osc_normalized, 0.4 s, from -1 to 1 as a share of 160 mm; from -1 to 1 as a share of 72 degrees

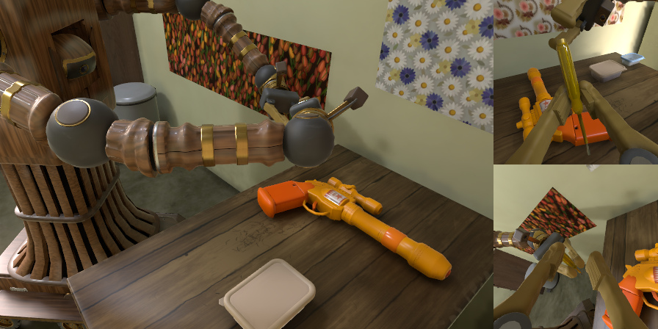R 660 -156 227, 18 94 -29, 39 -34 -86, 30. L 624 -86 171, 26 -95 -17, -92 -30 24, 8. Camera 570 -762 521, -6 83 -55, 100 6 -1

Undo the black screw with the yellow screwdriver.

[-0.104, 0.232, 0.098, -0.266, -0.034, 0.007, 0.40, 0.096, 0.161, 0.026, 0.115, -0.257, -0.018, 1.00]
